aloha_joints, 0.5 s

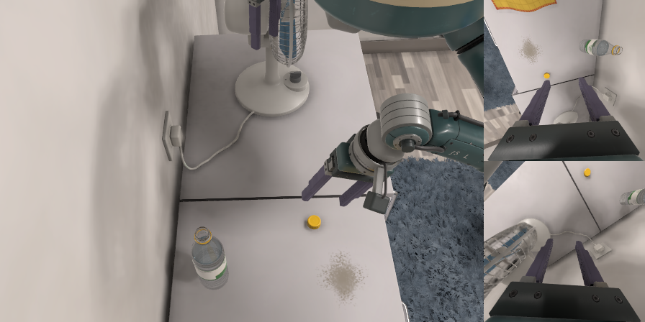R joints 92 10 -85 100 -89 91 -48, 291 25 1204, 3 8 -100, 65 75 8, 46. L joints -45 43 59 137 73 -94 -85, 198 367 1143, 33 -9 -94, 94 1 33, 58. Torso joints 777. Camera 303 762 1813, 5 -58 -82, -100 0 -6
[-0.793, 0.746, 1.037, 2.393, 1.283, -1.644, -1.484, 0.73, 1.614, 0.169, -1.479, 1.748, -1.545, 1.580, -0.844, 0.58, 0.777]

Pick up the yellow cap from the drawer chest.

[-0.719, 0.250, 0.980, 2.278, 1.107, -1.431, -0.960, 0.72, 1.568, 0.081, -1.531, 1.647, -1.597, 1.546, -1.281, 0.58, 0.777]
